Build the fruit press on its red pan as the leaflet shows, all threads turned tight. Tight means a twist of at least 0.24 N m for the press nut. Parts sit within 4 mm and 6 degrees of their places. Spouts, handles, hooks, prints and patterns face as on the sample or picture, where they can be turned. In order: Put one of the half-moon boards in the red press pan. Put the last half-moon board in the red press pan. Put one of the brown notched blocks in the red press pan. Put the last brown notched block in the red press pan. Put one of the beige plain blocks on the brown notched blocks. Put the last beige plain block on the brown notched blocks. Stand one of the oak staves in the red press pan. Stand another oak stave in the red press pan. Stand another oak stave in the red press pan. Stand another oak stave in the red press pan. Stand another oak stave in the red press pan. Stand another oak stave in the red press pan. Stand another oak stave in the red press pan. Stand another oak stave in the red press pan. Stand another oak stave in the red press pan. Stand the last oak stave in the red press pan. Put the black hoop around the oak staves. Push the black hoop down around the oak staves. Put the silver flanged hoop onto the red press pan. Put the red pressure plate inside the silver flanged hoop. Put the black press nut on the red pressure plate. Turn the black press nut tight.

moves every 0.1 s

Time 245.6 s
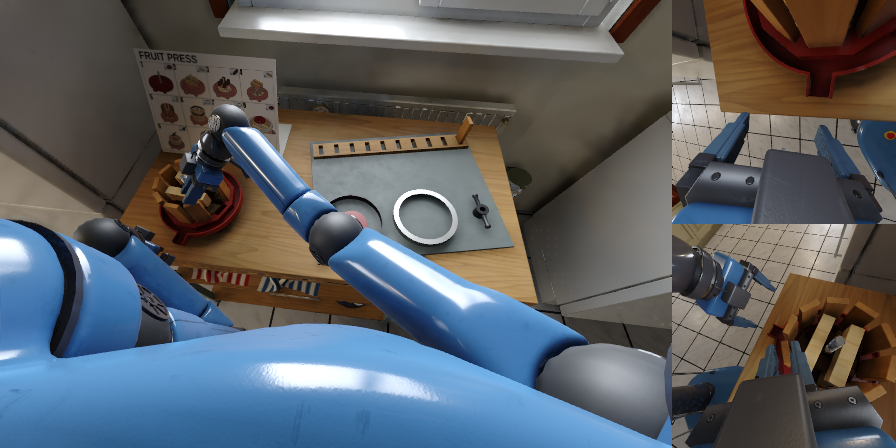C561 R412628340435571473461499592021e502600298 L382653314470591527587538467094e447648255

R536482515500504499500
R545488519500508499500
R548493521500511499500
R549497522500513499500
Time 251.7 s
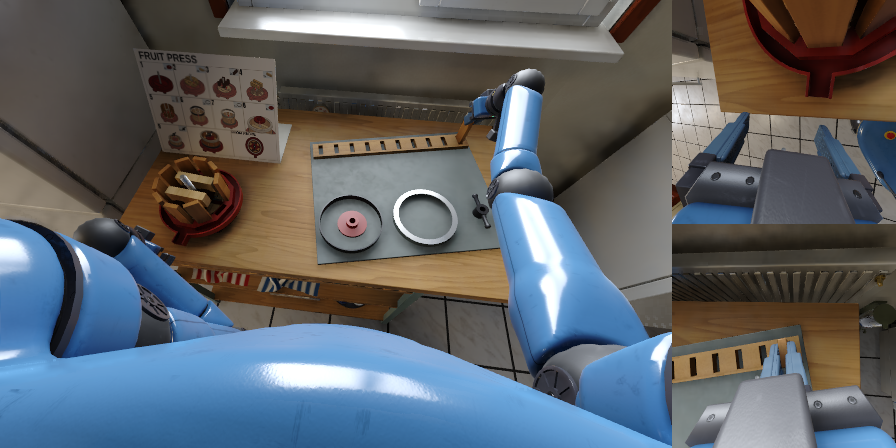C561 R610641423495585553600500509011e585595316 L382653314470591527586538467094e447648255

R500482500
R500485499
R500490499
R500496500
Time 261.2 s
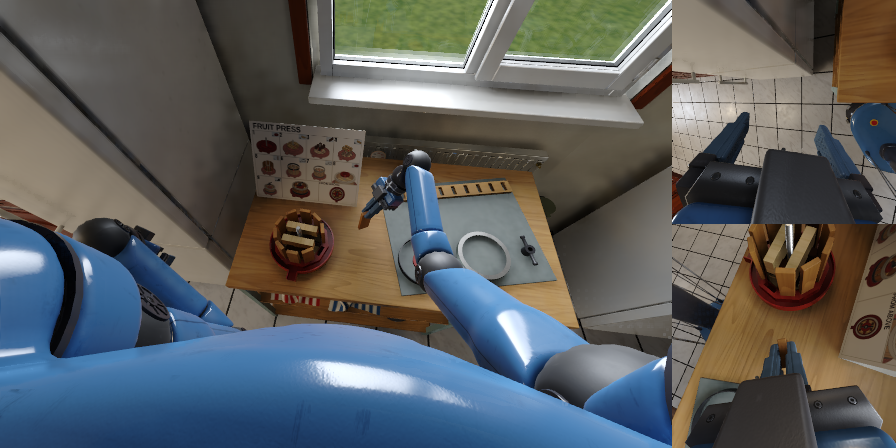C561 R526684358447582478460500592011e557632291 L382653314470591527586538467094e447648255

R473504476499482501500
R472503477499481500500
R471502479500481500500
R471501481500482501500
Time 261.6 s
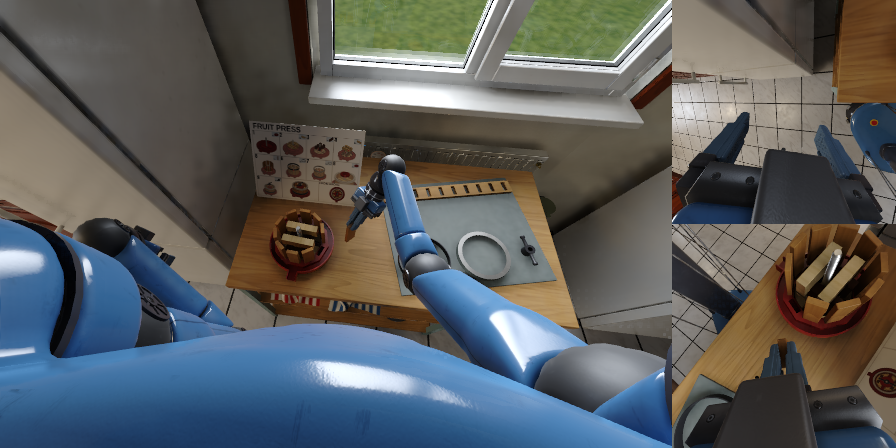C561 R513686348456582463436500576011e550632290 L382653314470591527586538467094e447648255

R470499482500482501500
R467497484500482501500
R462495486500484500500
R460495488499487500500
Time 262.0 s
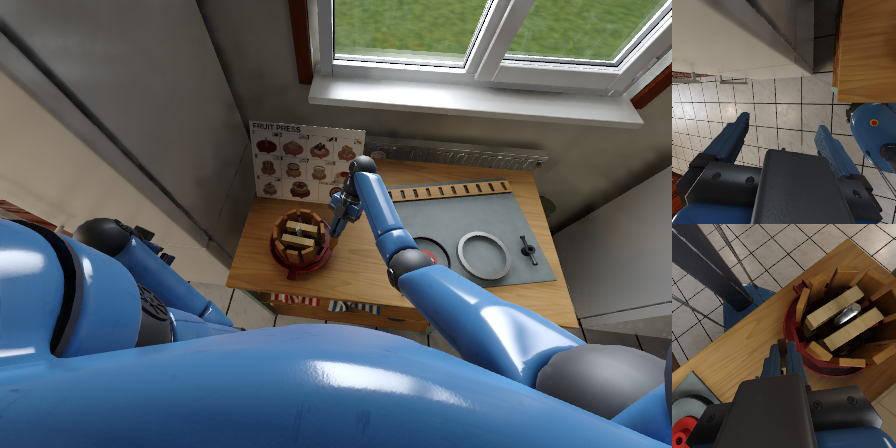C561 R498685340467581452417499557011e540629292 L382653314470591527586538467094e447648255

R467497493499492500500
R478501498
R490506500
R498510500
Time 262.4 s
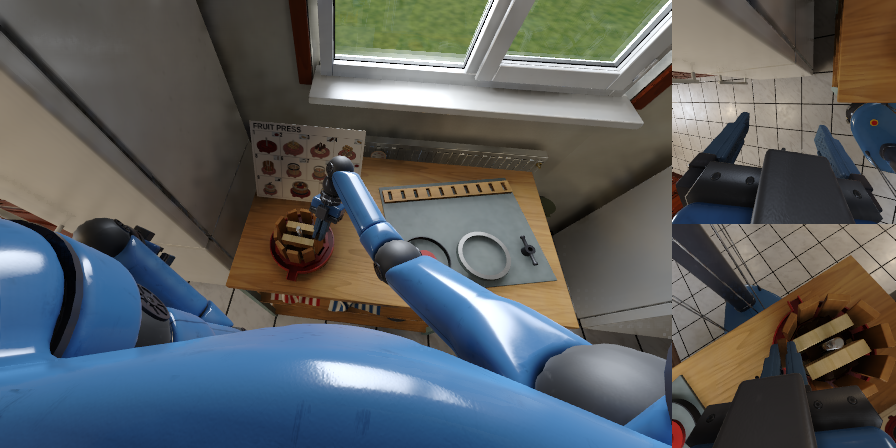C561 R488686339471581449414500550011e535625295 L382653314470591527587538467094e447648255

R501507500
hold
hold
hold
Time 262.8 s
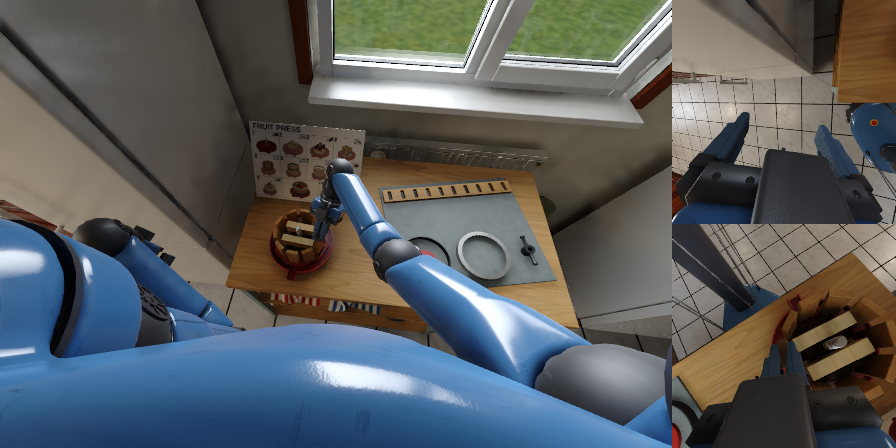C561 R488688339470581449414500551011e534625296 L382653314470591527586538467094e447648255

hold
hold
hold
R501503500
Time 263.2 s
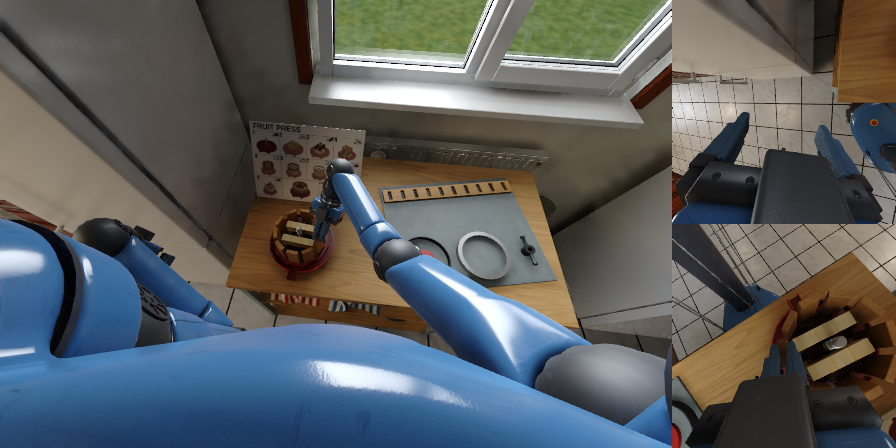C561 R488688339470581449414500551011e534625295 L382653314470591527586538467094e447648255

R502506500
R502506501
R501506502
R500507499502499499500
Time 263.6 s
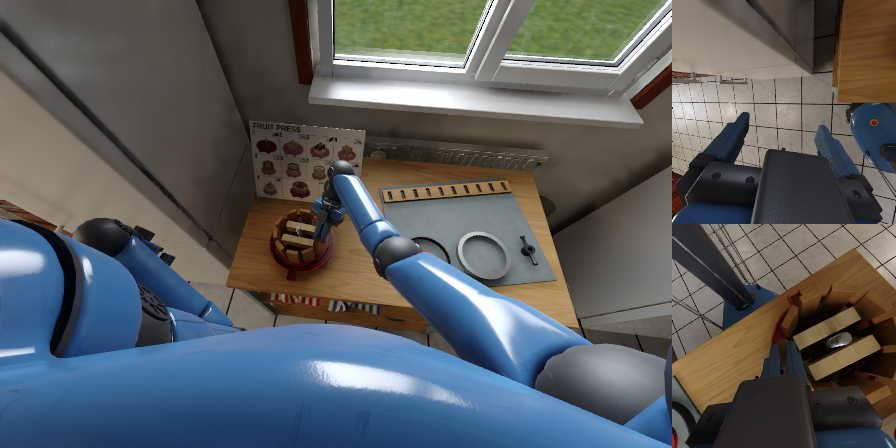C561 R489691339470581449414500550011e534624297 L382653314470591527586538467094e447648255

R499508497504499498500
R498508496504500498500
R498507497503500498500
R499505498
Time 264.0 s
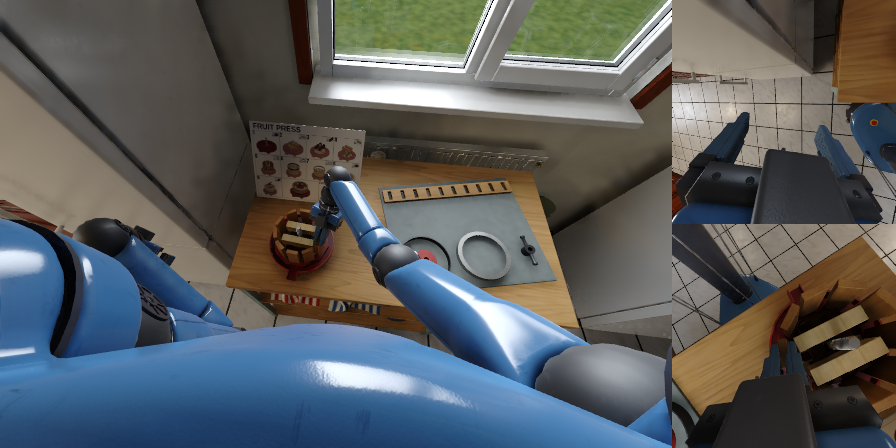C561 R488694338474585454413500550011e534626294 L382653314470591527586538467094e447648255

hold
hold
R500501500500500500510
hold
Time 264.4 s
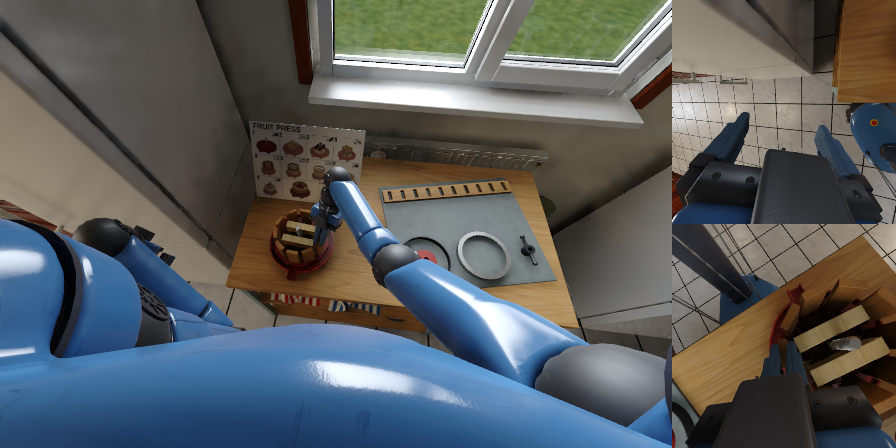C561 R488694338474585454413500550011e533626293 L382653314470591527586538467094e447648255

hold
hold
hold
hold
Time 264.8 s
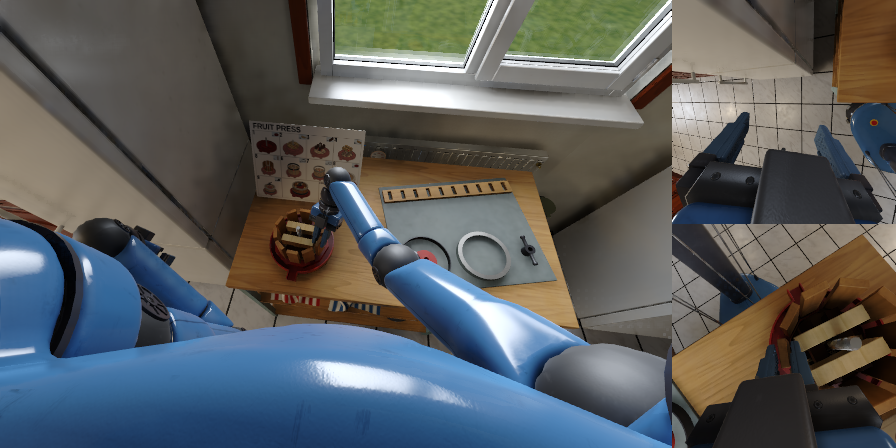C561 R488695338474585454413500550021e534626293 L382653314470591527586538467094e447648255

R500498499
R500492499
R500486500
R503481501
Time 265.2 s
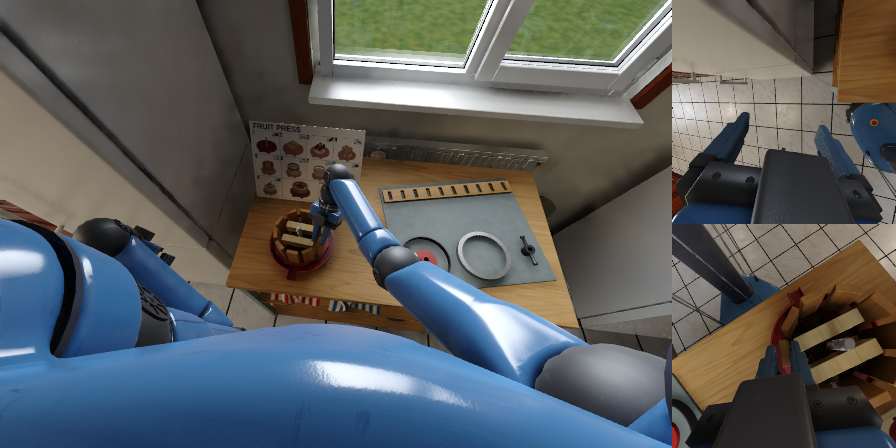C561 R488690338474585454413500550021e534627293 L382653314470591527586538467094e447648255

R508480502500502500500
R520486505501505499500
R534493508503508498509
R544501510504510497500
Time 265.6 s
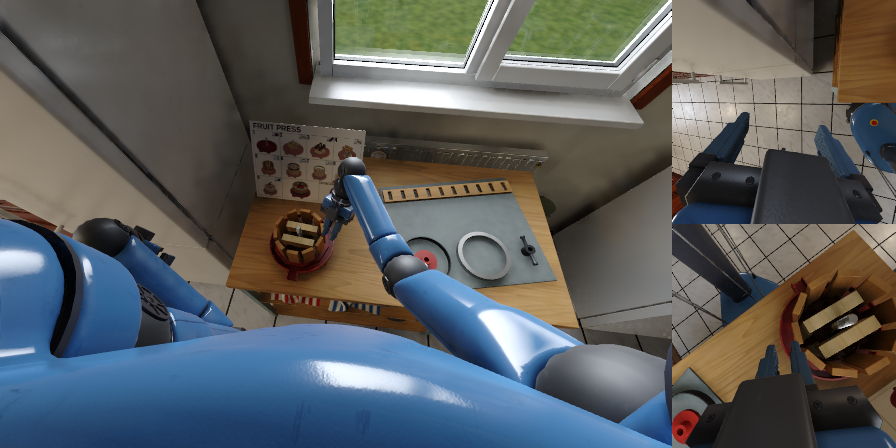C561 R499685341471587459418500558022e540631289 L382653314470591527587538467094e447648255

R548507510505513496500
R548512510505514496500
R548515509505514496500
R548517508505514495500
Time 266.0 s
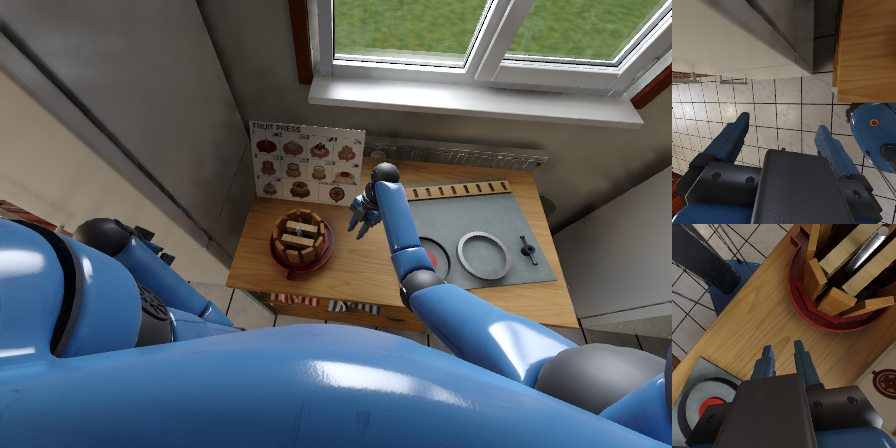C561 R521691345469591473432499574030e549637283 L382653314470591527586538467094e447648255

R547518508504513494500
R547519507504513494500
R547520506504514494500
R547520506504514494500
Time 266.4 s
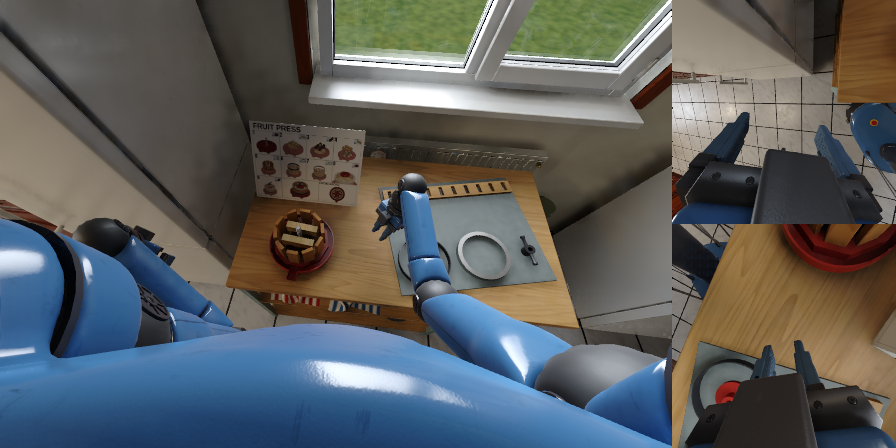C561 R542700348473595484450500586030e556639278 L382653314470591527586538467094e447648255

R547520506503512494500
R547519506502508496500
R546518506501504498500
R543515506
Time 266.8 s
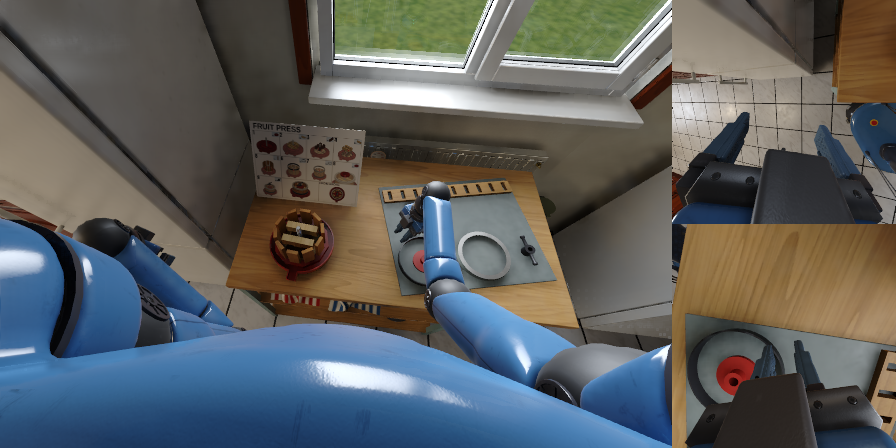C561 R562708350476596489459500591030e563639278 L382653314470591527586538467094e447648255

R537512506
R526508505
R516504503
R507501501
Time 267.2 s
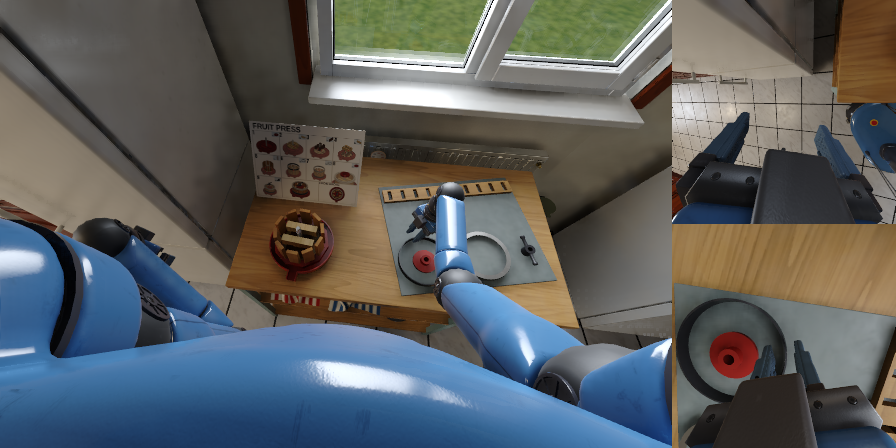C561 R573711352476596489459500591030e568636283 L382653314470591527586538467094e446648255

hold
hold
hold
hold
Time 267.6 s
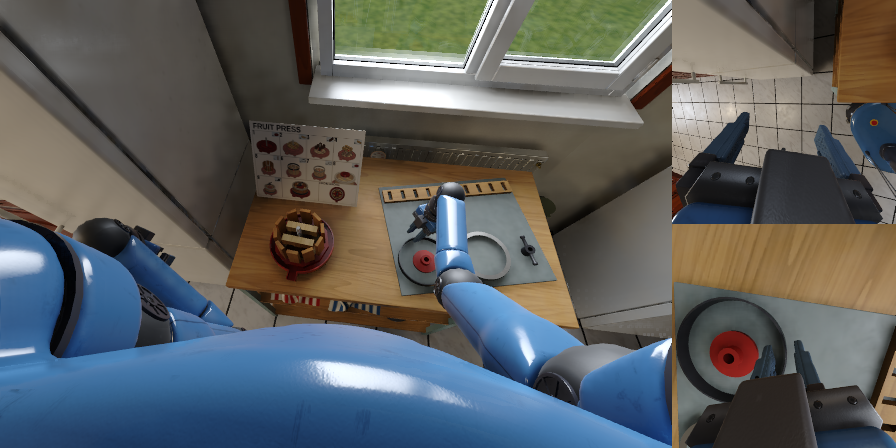C561 R573711352476597489459500591030e568636283 L382653314470591527586538467094e447648255

R500504500
R500509500
R500512500
R500514499
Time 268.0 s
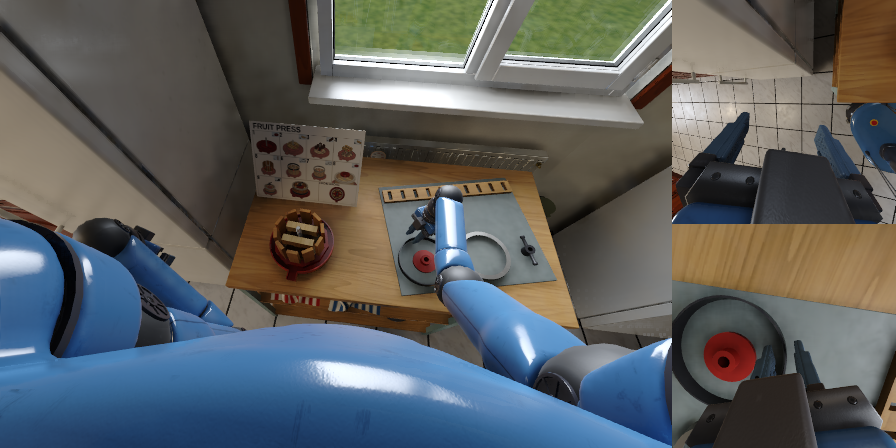C561 R573716352476597489459500591030e568635284 L382653314470591527586538467094e447648255

R500513499
R500509500
hold
hold
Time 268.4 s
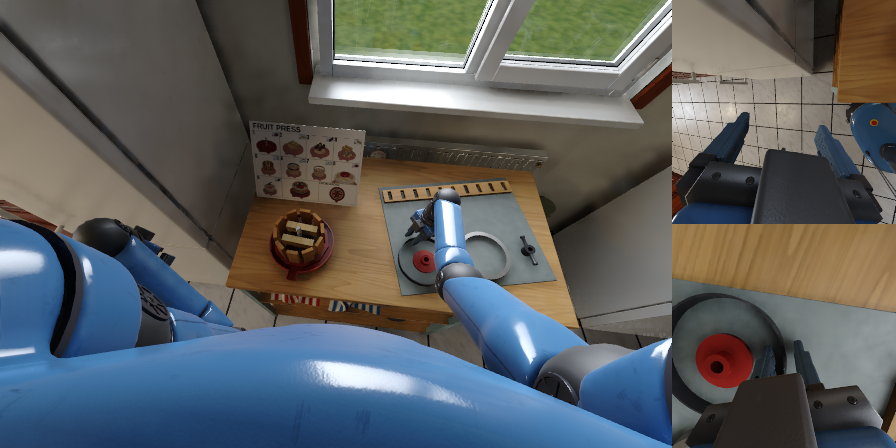C561 R573719352476597489459500591030e568634286 L382653314470591527586538467094e447648255

R500500500500500499470
hold
hold
hold
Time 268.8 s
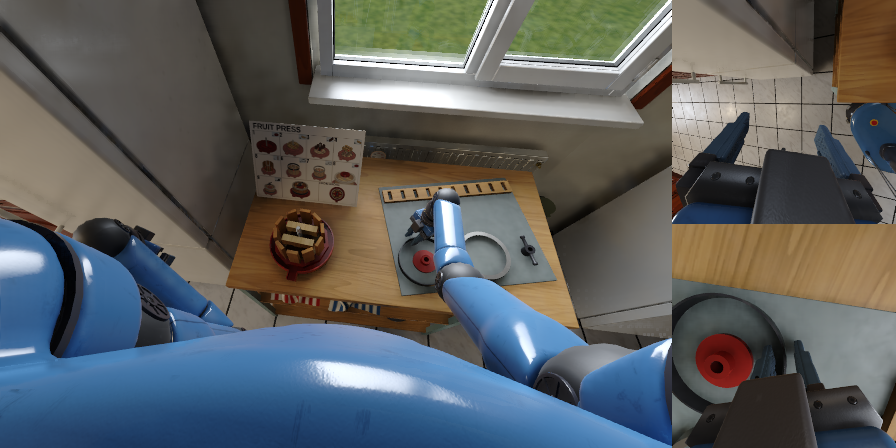C561 R573719352477597489459500591024e568634286 L382653314470591527586538467094e447648255

hold
hold
hold
hold
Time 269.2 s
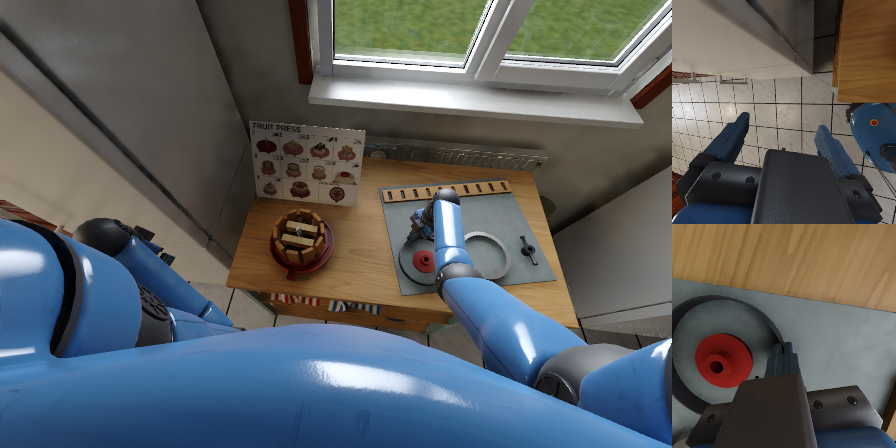C561 R573719352477597490459500591004e568634286 L382653314470591527586538467094e447648255

R500498499 L500501500
R500492499 L503507502500499500500
R500484500 L507514504500497499500
R499477500 L511520505499492498500
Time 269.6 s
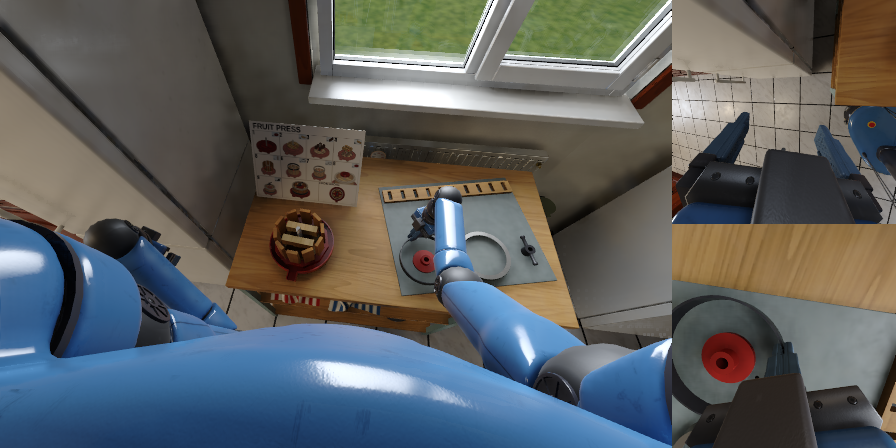C561 R573714352477597490459500591003e568635284 L384658315470592526588537470094e448648253

R495472500 L514524506498487497460
R483469503499503500500 L516524505498484496460
R470469505499507500500 L517521505498483495460
R460472507500510500500 L518520505498483495460
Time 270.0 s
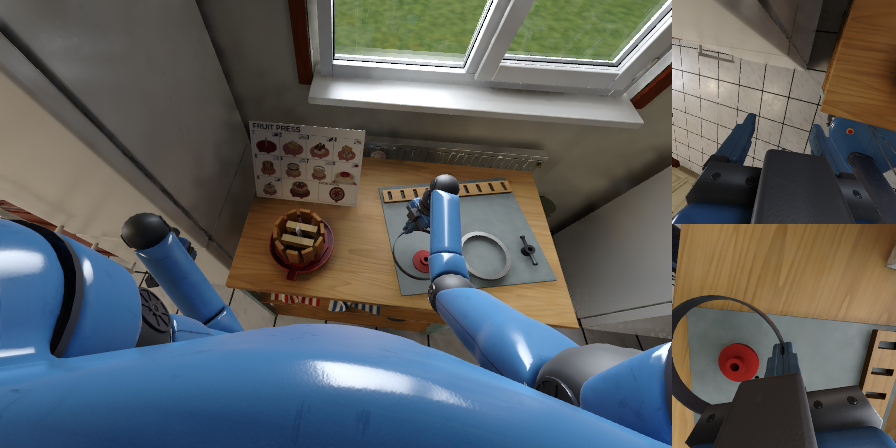C561 R563702354476597492466500594003e564638281 L392668318471594515595530492070e450648251

R455475508500512501500 L518519504498483495460
R454477507499512501500 L520518504499483495474
R454478508499512500500 L522516504500482495500
R454478508499513500500 L523515504500482494500
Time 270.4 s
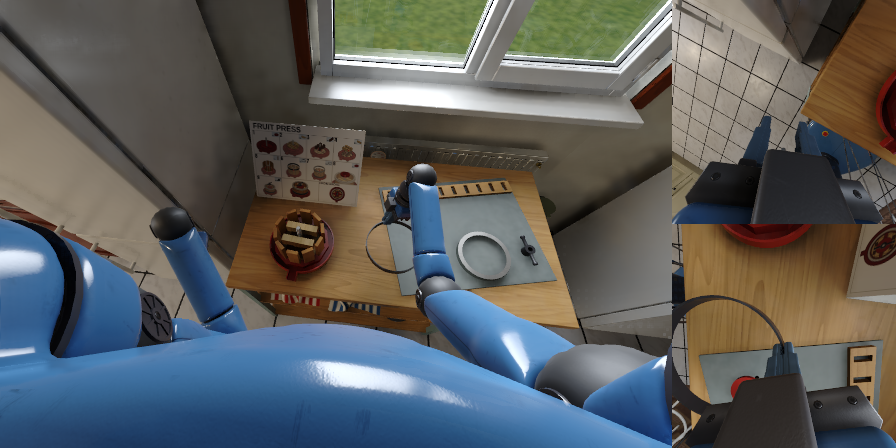C561 R545693357475597496483500598003e558638280 L400675319474596507596524514036e451648250

R453478508499513500500 L523514504500483494500
R453478508500513500500 L523513505500483495500
R453478508500513500500 L524513505501482495500
R454479508499513501500 L525511504501482494500
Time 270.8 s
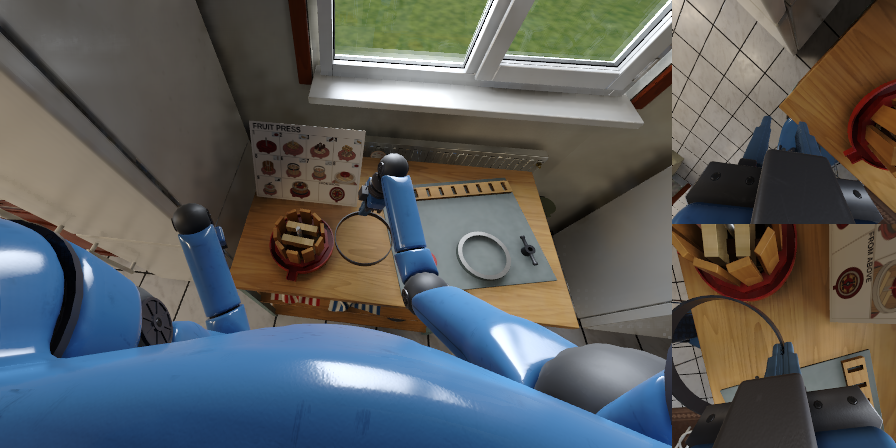C561 R522682361475597502506499600003e551637281 L412682322482598501589516543036e451648250

R453480509499513501500 L526510504501483494500
R453482508499513500500 L527507505502483495500
R452483508500512500500 L528506505503482495500
R451488508500512501500 L527504504503482495500
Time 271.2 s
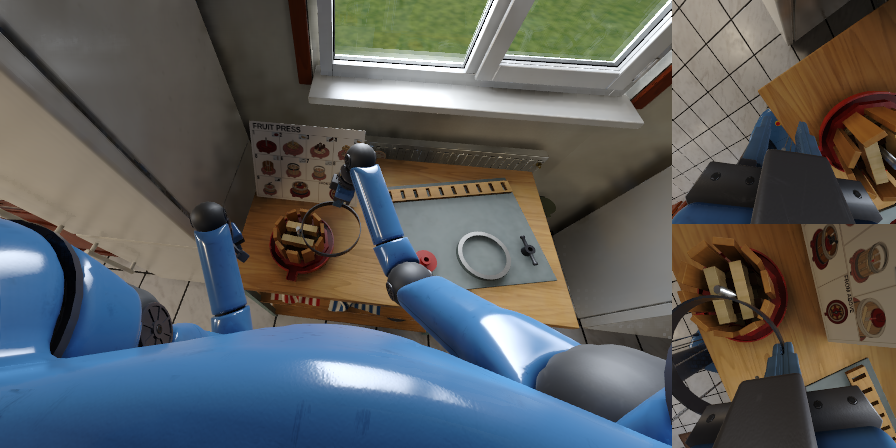C561 R500675365476597507526499597003e541633286 L424685324489599500575508566036e450648250

R451494508499512501500 L527502504503483495500
R455504508499510500500 L527499504503483495500
R460513507500507500500 L528496504503482495500
R475520504500503501500 L527494504504482495500
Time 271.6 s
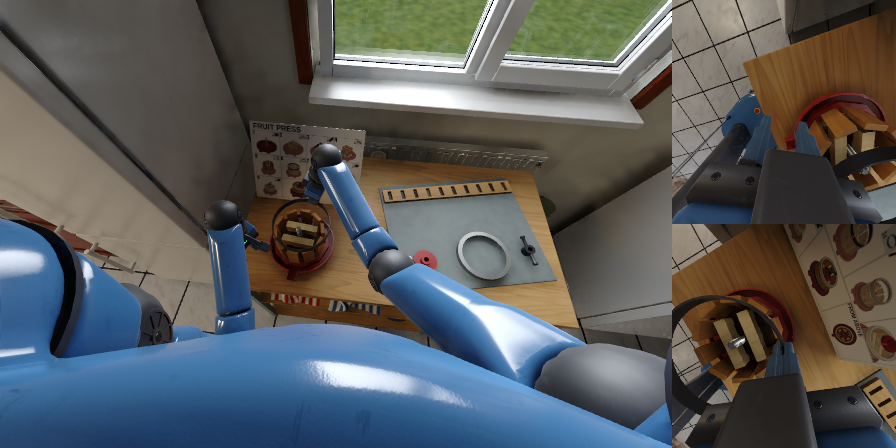C561 R482679369477597511539499592003e532627291 L436684326496600502555500584036e451648249

R489522502 L527493505504483496500
R497519500499500501500 L527492506504483496500
R501513499 L527491506504483496500
R501507499 L527490507504484497500
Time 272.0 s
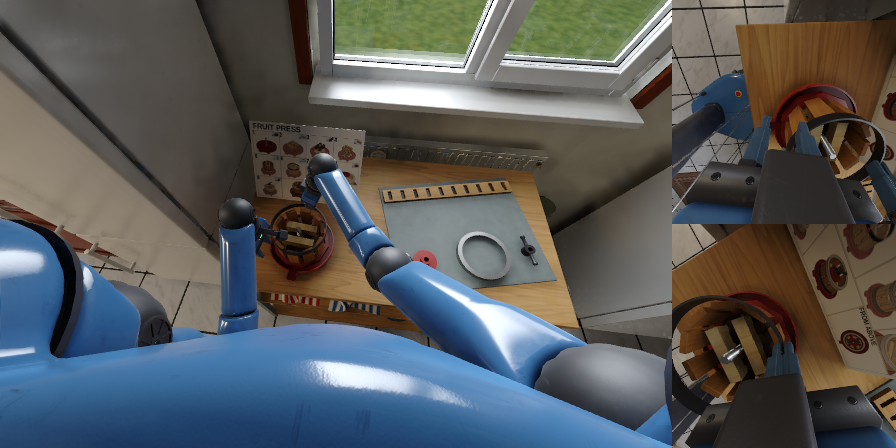C561 R480686369477597510539500592003e530626292 L448681328500600508531492595036e450648248

L526490508504487498500
L521491507502492499500
L514494505501496499500
R501499500 L507497503
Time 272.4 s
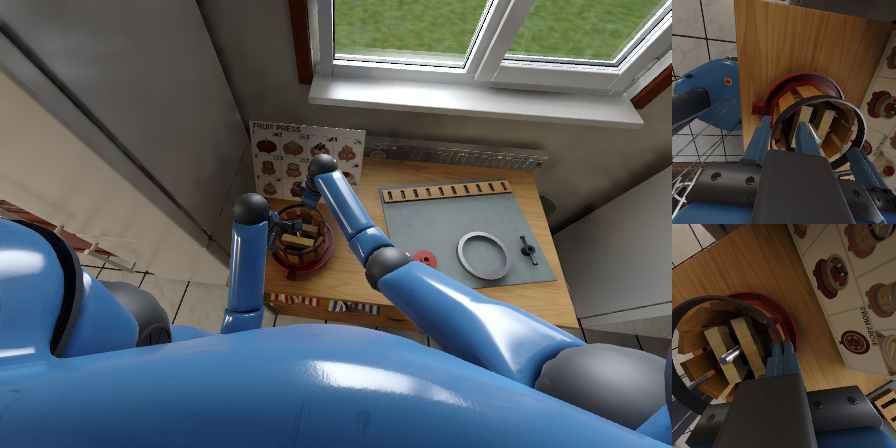C561 R480687369477597510539500592003e530626292 L456678331501599511521489597036e450648250

hold
hold
hold
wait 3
R498500500499500501500 L508503498498500500500
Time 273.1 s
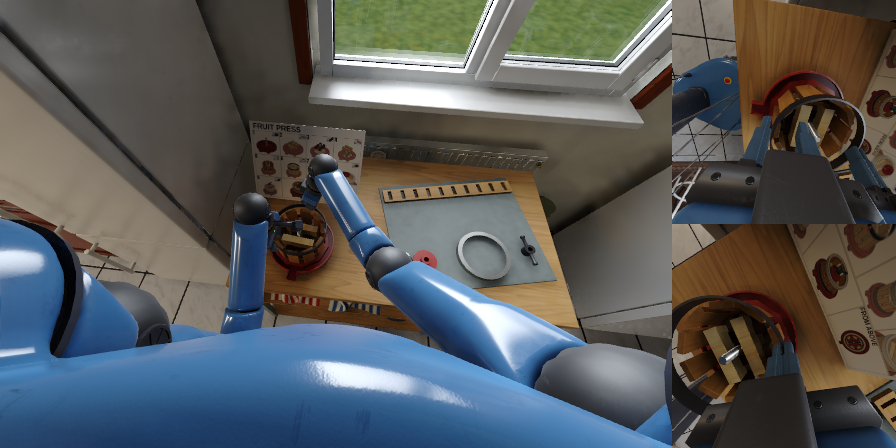C561 R480687369477597510539500592003e530626292 L456678331501599511521489597036e450648250

R497502500 L516508496496501500500
R498503500 L522516494494501501500
R499504500499500500500 L524522492493500501500
R500505500 L517523494494500500500
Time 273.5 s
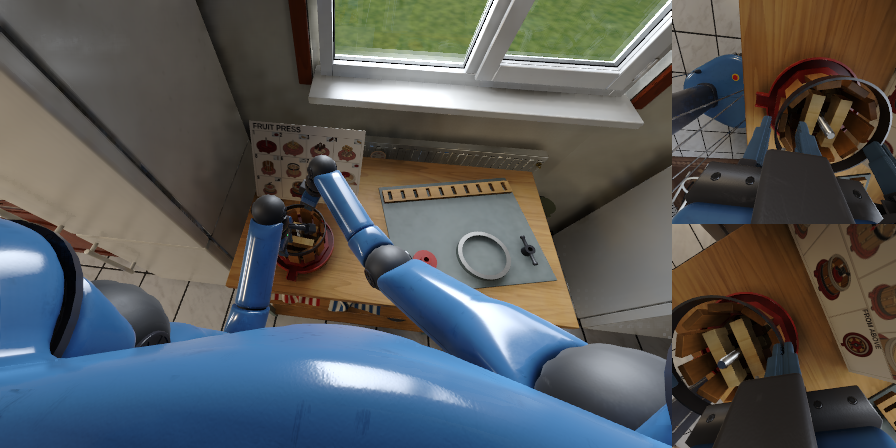C561 R479689370476597510539500592003e529625293 L465684329500600502521498598036e450648252

R500504499 L507521498
R500503499 L502518499
R500502499 L500514499
L500507499
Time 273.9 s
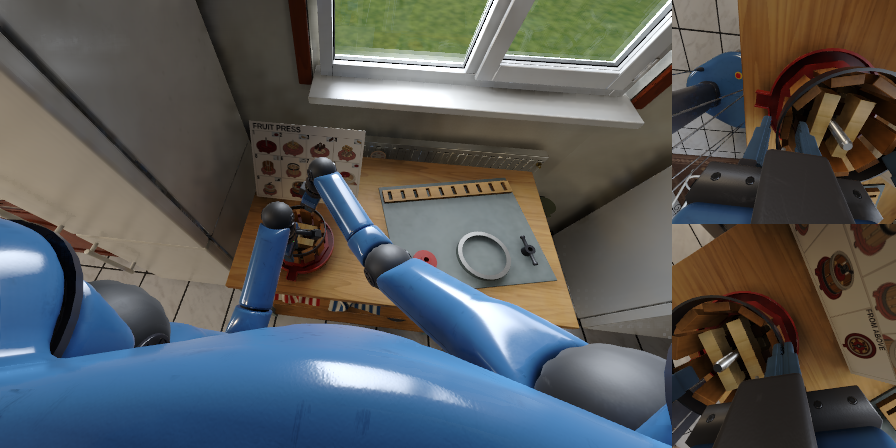C561 R479691369476597510539500592003e529625293 L467693328500600500521500598036e450648251

hold
hold
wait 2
L500500500500500500476
hold
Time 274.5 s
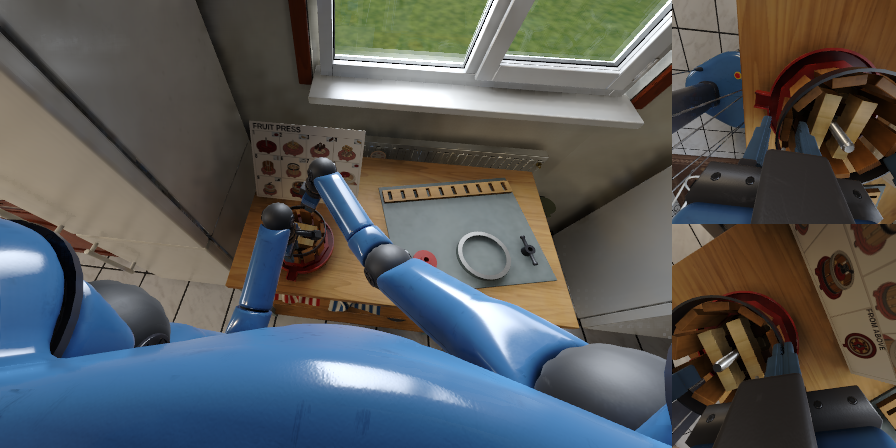C561 R479691369476597510539500592003e529625293 L467693328500600500521500598036e450648251

hold
hold
L500499500
hold
hold
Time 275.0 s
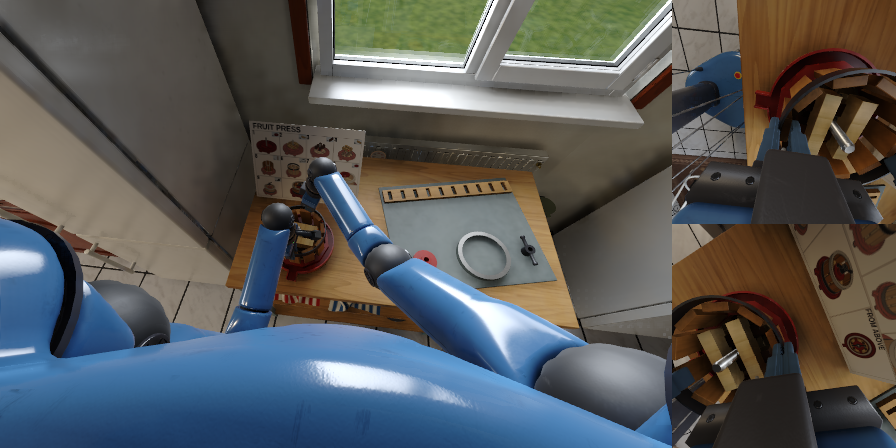C561 R479691370476597510540500592003e529625293 L467693328500600500521500598016e450648251

L500499500500501500506
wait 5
R499500499500499500511
hold
hold
L501499500500500500500
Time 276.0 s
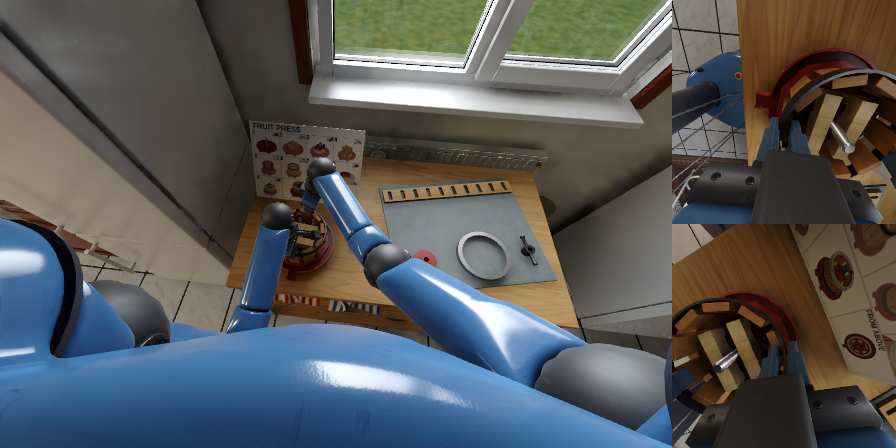C561 R479691370477597510539500592014e529625293 L467693328500600499522501598017e450648251

hold
L500500500
hold
hold
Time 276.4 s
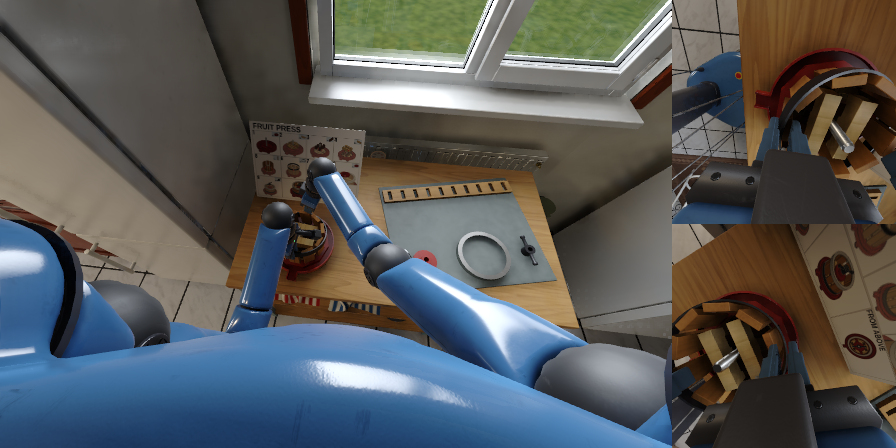C561 R479691370476597510539500592014e529625293 L467693328500600499522501598017e450648252

R500492499 L500503500
R502484499 L500506500
R510480497500501500500 L500510499
R521481494500502500526 L500514499
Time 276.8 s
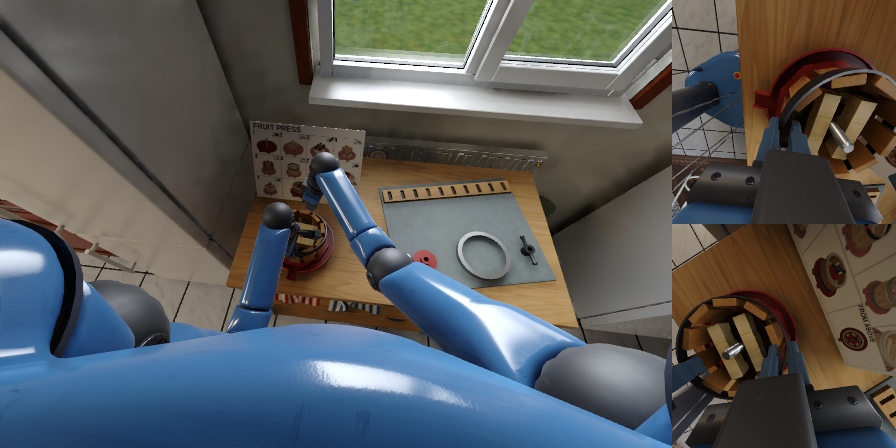C561 R482684369476597510540500592014e530627292 L467694329500600500522500598017e450648253

R535486491499503500500 L500519499
R546492488499505499500 L499521499499500500509
R550498486499506499500 L499519499
R551503484499507499500 L499516498
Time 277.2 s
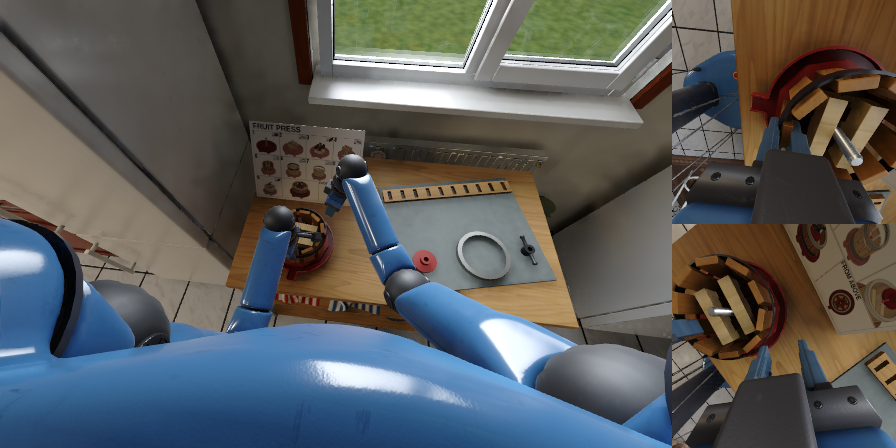C561 R502681363478597512547500588040e540635283 L467699329500600500522500598019e449648252

R551508484499507499500 L499521498
R551510485499507498500 L499521500
R550512486499507498500 L500517501
R550514485499508499500 L500517500
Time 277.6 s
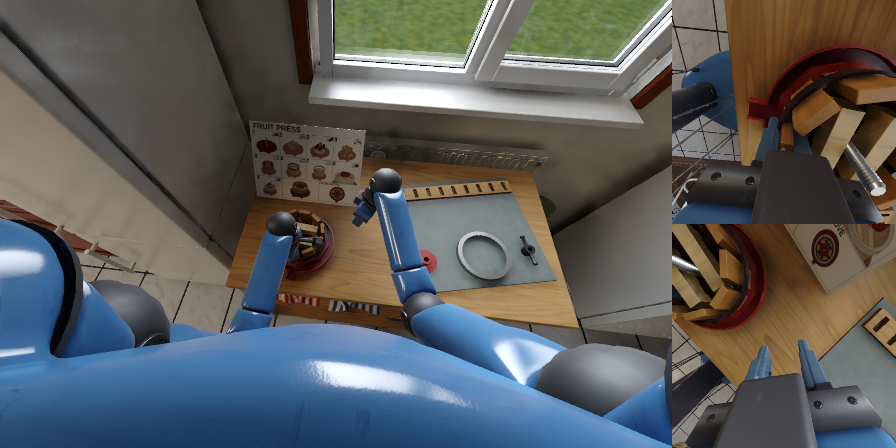C561 R525685355481597513556500583040e550642272 L467706328500600499522501598019e450648251

R549514484499508499500 L500516499
R549515484499507499500 L499516499
R549516485499507499500 L499513499
R548517486499507498500 L500510500
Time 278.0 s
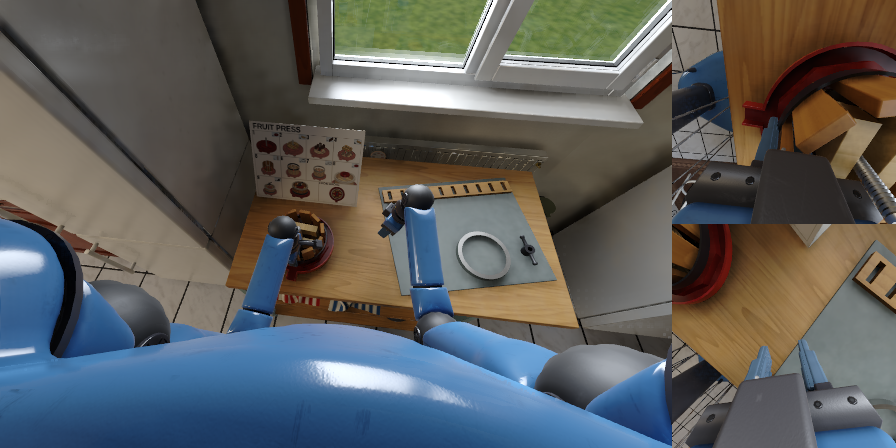C561 R546692348483598513565501576040e556645262 L467711329500600499521501598019e449648251

R548516486499507498500 L500509499
R549516485499507499500 L499506499
R549516485499508499500
R549515485499508498500
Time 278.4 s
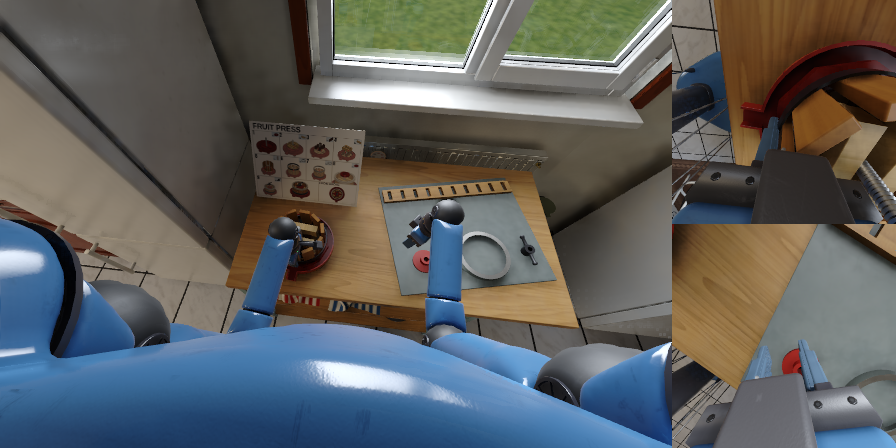C561 R568699341486598514574501568040e560647256 L467712329500600500522500598018e449648251

R549514485499507498500
R549513486499507499500
R550512486499507499500
R551510486499507498500
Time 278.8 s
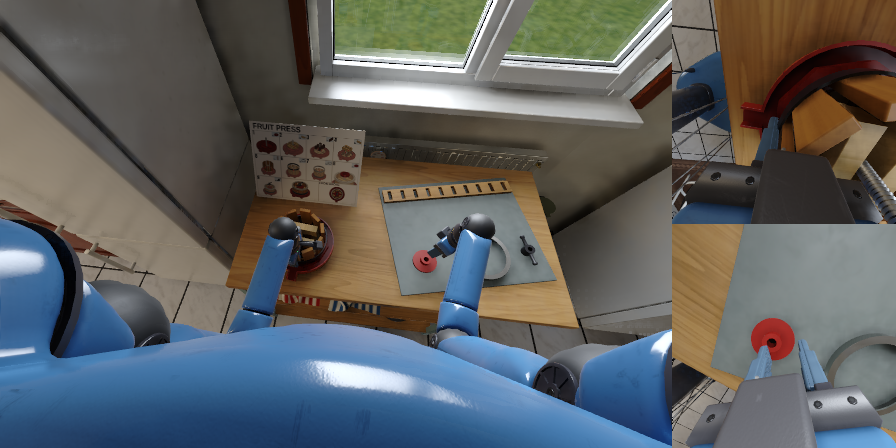C561 R591705334489598514580501559040e563647254 L467712329500600500522500598018e449648251

R550510486499507498500
R549510486499507499500
R545510486499505499500
R540509488499503499500
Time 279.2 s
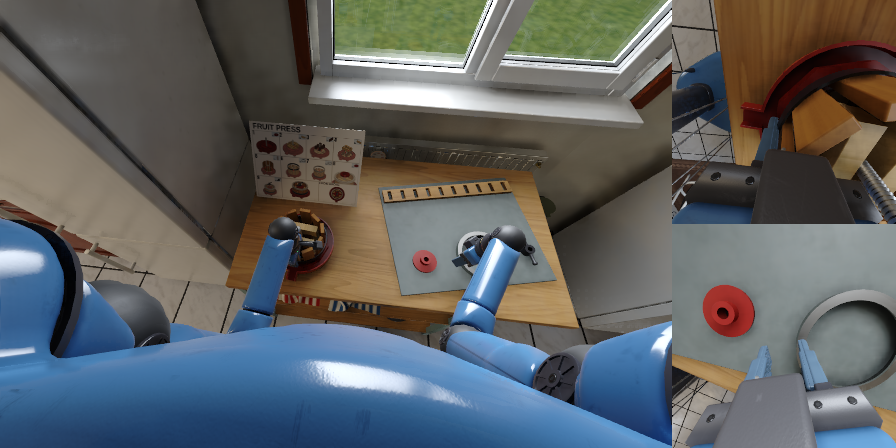C561 R612710328491599514585501552040e569646256 L467712329500600500522500598018e449648251

R529507491499502499500
R517504495
R507502498
hold
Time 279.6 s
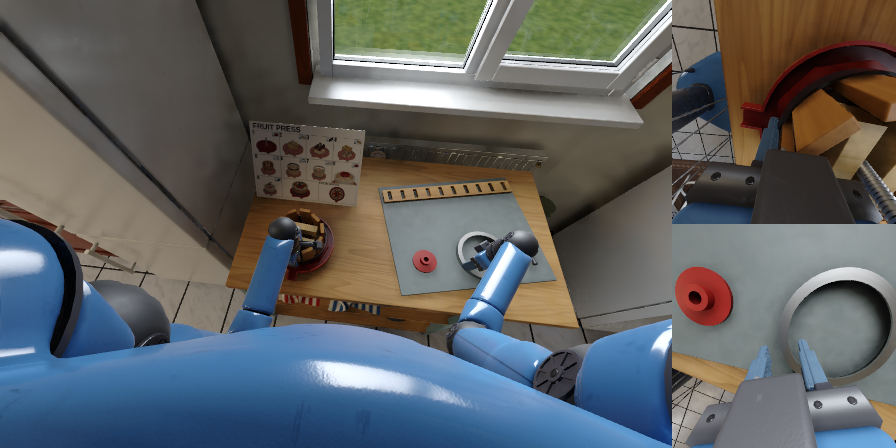C561 R618711326491599513586501551040e572645257 L467712329500600500522500598018e449648251

hold
hold
hold
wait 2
R499504500
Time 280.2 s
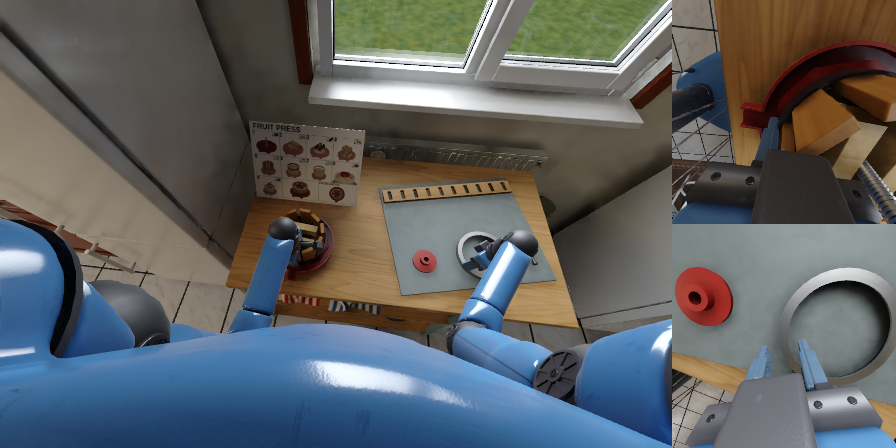C561 R618711326492599513586500551040e572645257 L467712329500600500522500598018e449648251

R499508500
R499512501
R500514501
R500512501 L499502499
